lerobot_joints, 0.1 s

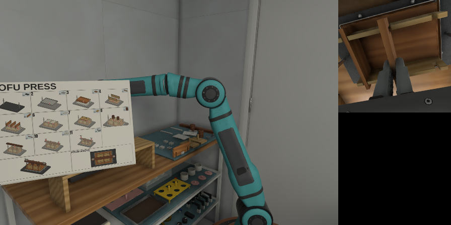R joints -41 18 78 0 84 -148, 652 504 137, 0 0 -100, 15 -99 0, 7. Base. Camera -341 890 489, 73 -65 -22, -66 -75 1
{"j1.pos": -40.5, "j2.pos": 17.6, "j3.pos": 78.0, "j4.pos": -0.3, "j5.pos": 84.2, "j6.pos": -147.9, "grip.pos": 6, "forward.pos": 0.0, "left.pos": 0.0, "turn_left.pos": 0.0}

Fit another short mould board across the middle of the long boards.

{"j1.pos": -40.5, "j2.pos": 17.5, "j3.pos": 78.3, "j4.pos": -0.2, "j5.pos": 83.8, "j6.pos": -147.8, "grip.pos": 0, "forward.pos": -0.1, "left.pos": 0.0, "turn_left.pos": 0.0}
